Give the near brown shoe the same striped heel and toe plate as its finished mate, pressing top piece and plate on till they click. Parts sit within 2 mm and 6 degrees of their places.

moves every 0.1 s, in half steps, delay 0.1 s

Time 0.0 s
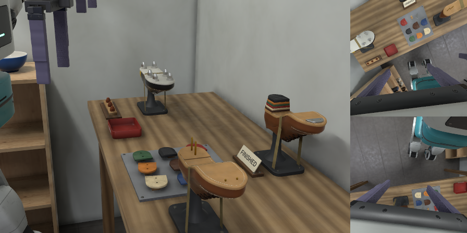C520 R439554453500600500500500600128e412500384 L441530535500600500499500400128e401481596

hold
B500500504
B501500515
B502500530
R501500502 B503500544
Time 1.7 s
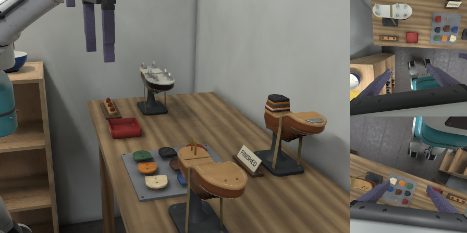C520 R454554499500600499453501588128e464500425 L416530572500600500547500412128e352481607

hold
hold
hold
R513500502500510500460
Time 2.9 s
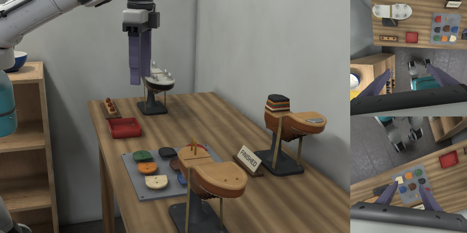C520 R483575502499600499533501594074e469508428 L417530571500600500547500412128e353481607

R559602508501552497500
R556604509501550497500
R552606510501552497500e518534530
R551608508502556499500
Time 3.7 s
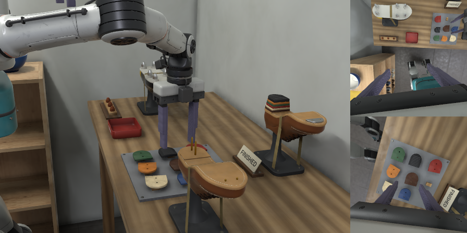C520 R505620504499600499591501541074e477526440 L417530571500600500547500412128e353481607

R508542504
R503518501
hold
hold
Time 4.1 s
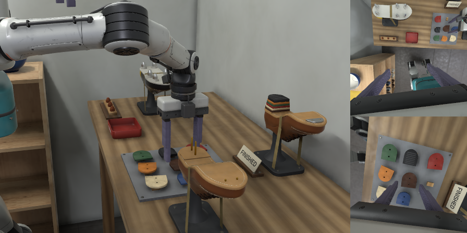C520 R506626505500600499593500538074e477529442 L417530571500600500547500412128e353481607

R498500501
hold
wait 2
R499512503
R499524504
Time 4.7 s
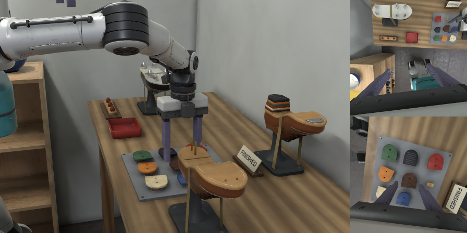C520 R506627505500600500593500538074e477530442 L417530571500600500547500412128e353481607

R499530504
R501526504502500499476e501506510
R500518500e501504502
Re501500502
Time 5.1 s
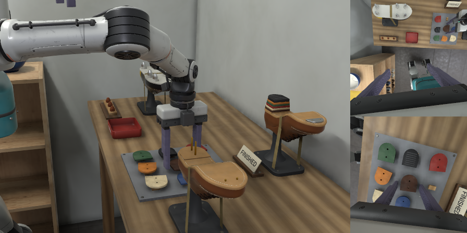C520 R506632506500600500593500538074e478532444 L417530571500600500547500412128e353481607

R500502500
hold
hold
hold
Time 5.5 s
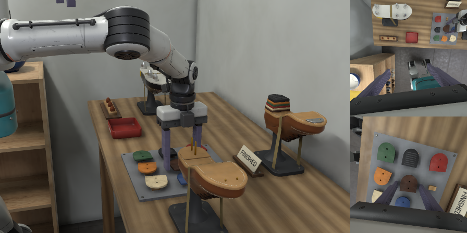C520 R506632506500600500593500538074e478531444 L417530571500600500547500412128e353481607

hold
hold
hold
hold
R499486498500500500492
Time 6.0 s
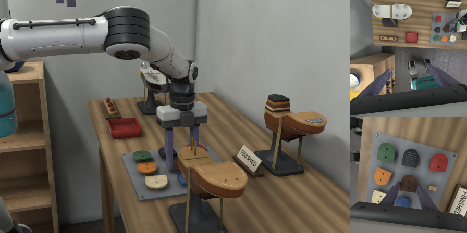C520 R506632506500600500593500538057e478531444 L417530571500600500547500412128e353481607

R501470496
R501444485500502500500
R500424475
R500414462500502500500
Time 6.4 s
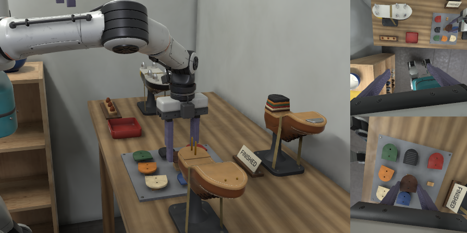C520 R506621502501600501593499537057e476526438 L417530571500600500547500412128e353481607

R501412451498504501500
R501414445499504503500
R500416443499504503500
R501420439498504501500
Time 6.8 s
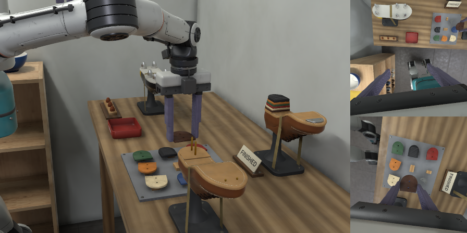C520 R506602491500600501594500535057e472519425 L417530571500600500547500412128e353481607

R501426432498504501500e471476444
R500438429498504501500
R500454429498504501500
R500474443498504501500
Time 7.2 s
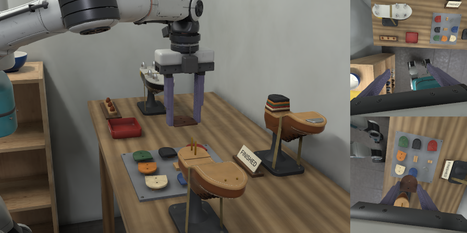C520 R506588476500600500595500532057e465516412 L417530571500600500547500412128e353481607

R502490461
R501498483
R501500496500500500500
hold
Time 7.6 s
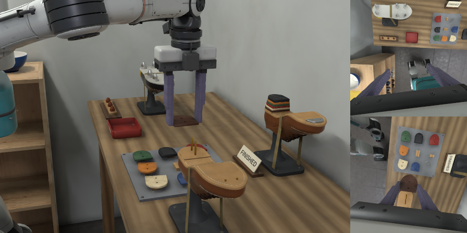C520 R506586470500600500595500531057e463517409 L417530571500600500547500412128e353481607

hold
hold
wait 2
R501500491
R506500479
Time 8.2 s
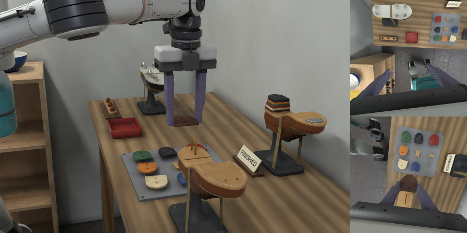C520 R506586470500600500595500531057e463517408 L417530571500600500547500412128e353481607

R512500460
R517500444
R520500434500502500500
R520500439e483510474
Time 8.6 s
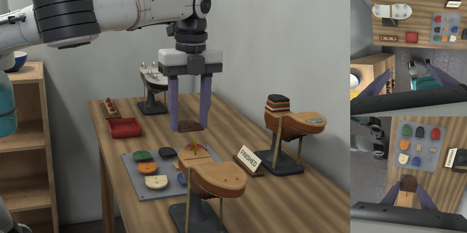C520 R510587459500600501595500530057e460521402 L417530571500600500547500412128e353481607

R513504456e488504483
R507508477
R503506491
hold
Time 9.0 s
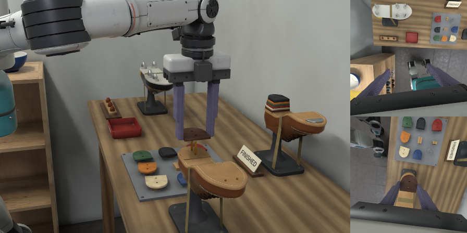C520 R511588452500600500595500530057e458522399 L417530571500600500547500412128e353481607

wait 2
R501502502
R501506502
R500510500
R500512500
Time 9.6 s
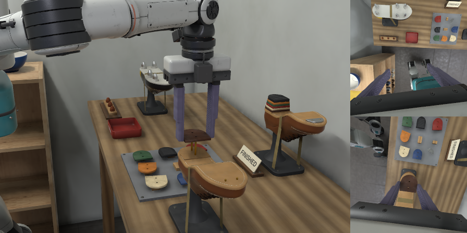C520 R512589452500600500595500530057e458522399 L417530571500600500547500412128e353481607

R500512500
R500510500
R500510500
R500510500
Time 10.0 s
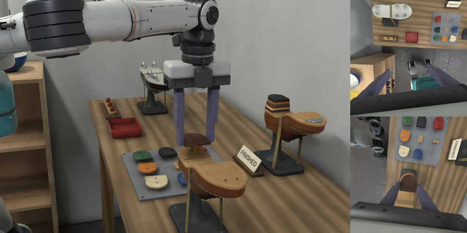C520 R512591452500600500595500530057e458523399 L417530571500600500547500412128e353481607

R500510500
R500512500e501514497
R500512500
R500510500
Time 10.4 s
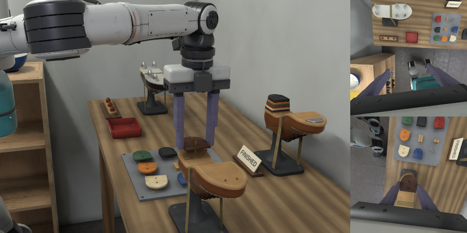C520 R511594452500600500595500530057e458525399 L417530571500600500547500412128e353481607

R500508500
R500510500
R500512500
R500512500
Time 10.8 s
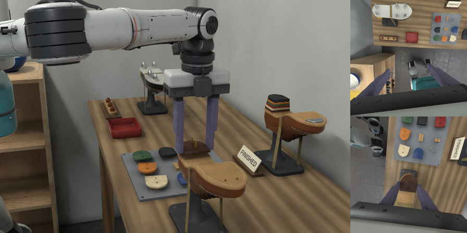C520 R512596452500600500595500530057e458525399 L417530571500600500547500412128e353481607

R500510500
R500510500
R500508500
hold
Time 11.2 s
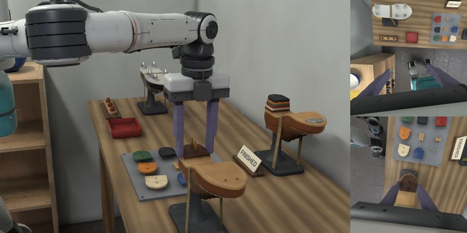C520 R511597452500600500595500530057e459526399 L417530571500600500547500412128e353481607

R500500500
hold
hold
hold
hold
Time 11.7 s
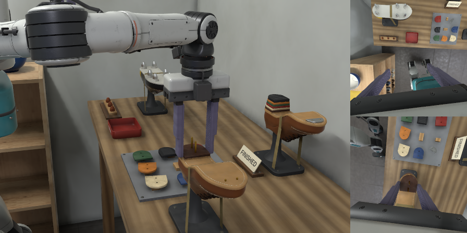C520 R511597452500600500595500530057e458526399 L417530571500600500547500412128e353481607

hold
R500500500500500500515
hold
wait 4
R500494500
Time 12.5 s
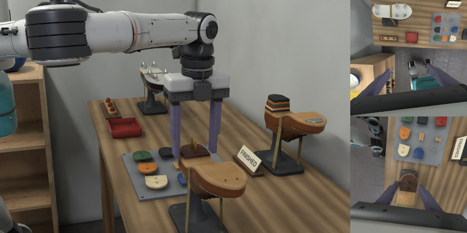C520 R511597452500600500595500530072e458526399 L417530571500600500547500412128e353481607

R500482500
R496462506
R487444519500502500500
R473454539500504500500
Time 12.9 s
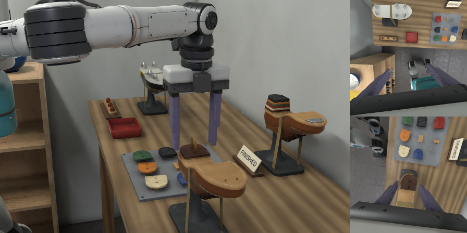C520 R510589454500600500596500529072e458524399 L417530571500600500547500412128e353481607

R457488561500508500500
R452526571500512500500
R453550568501512502500e520494529
R457564561501510502500e520496529
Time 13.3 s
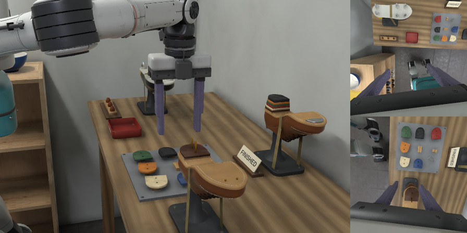C520 R501593468500600500598500522072e461522404 L417530571500600500547500412128e353481607

R461572553500508500500
R465580547500508500500
R468584544503506501500
R475582538503506501500
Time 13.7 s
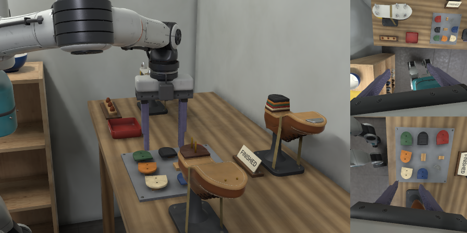C520 R493610479500600499599500516072e467524411 L417530571500600500547500412128e353481607

R478580530502506499500
R486568521e516512528
R493546511e509510516
R499522503e504508505
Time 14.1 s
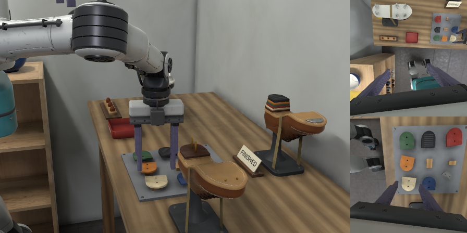C520 R489625484500600499599500513072e471528418 L417530571500600500547500412128e353481607

R500510500
hold
hold
hold
R500510500500498500500
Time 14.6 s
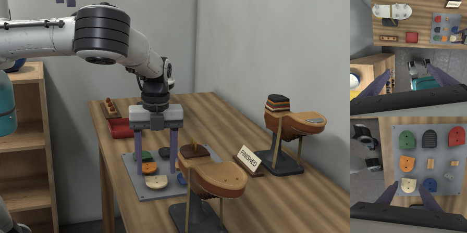C520 R489626484500600500599500513072e471528418 L417530571500600500547500412128e353481607

R500522500500496500500
R500528500
R502526499500500500475
R502516499e502516499
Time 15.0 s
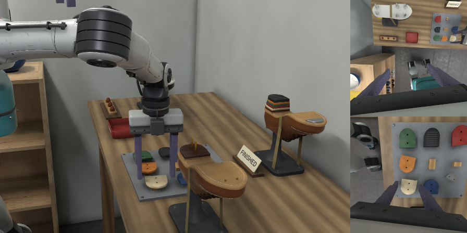C520 R489631484500600500599500515072e472530419 L417530571500600500547500412128e353481607

hold
R500502500
hold
hold
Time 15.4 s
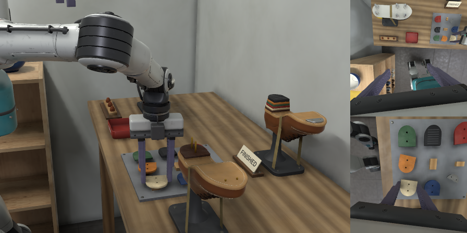C520 R489632484500600500599500515055e472532419 L417530571500600500547500412128e353480607

hold
hold
R500486500
R500470500500504500500
R501450497500522500500
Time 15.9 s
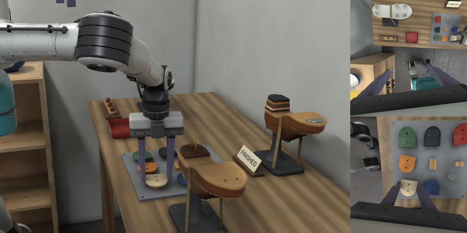C520 R489629484500600500599500514055e471531418 L417530571500600500547500412128e353481607

R503436495500544500500
R504430494501564502500
R506432492501576502500e487472487
R507434489500580500500
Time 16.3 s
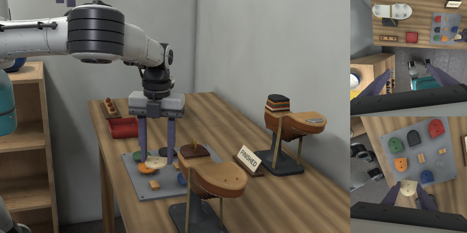C520 R490614483500600501595500469055e468526413 L417530571500600500547500412128e353481607

R509434489498580501500
R510438486499582503500
R513444481500582500500
R516450478500580500500e487482485
